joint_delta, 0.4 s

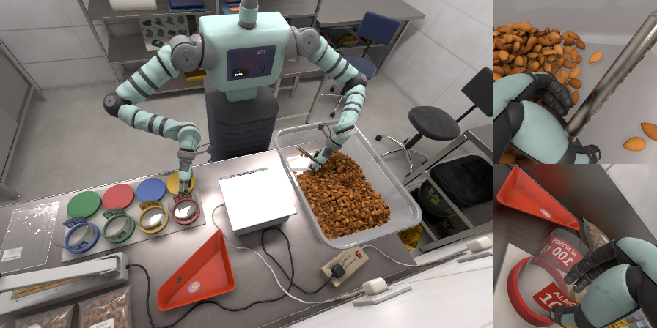R joints 14 67 -36 132 35 -98 116, 413 -333 86, 24 -11 -96, 87 -41 27, 26, tips 13 20 104, 18 59 105, 4 59 105. L joints 31 59 -41 108 96 -81 33, 388 228 34, -40 2 -92, -73 60 33, 39, tips 11 -18 104, 20 -68 88, 5 -71 93. Torso joints 314. Base. Camera 836 -293 838, -52 23 -82, 30 95 7

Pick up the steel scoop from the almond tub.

R499500500501500500500500t500500501i500500500m500500500 L552501487506580444435501t502500501i499500501m499499501 B500500500
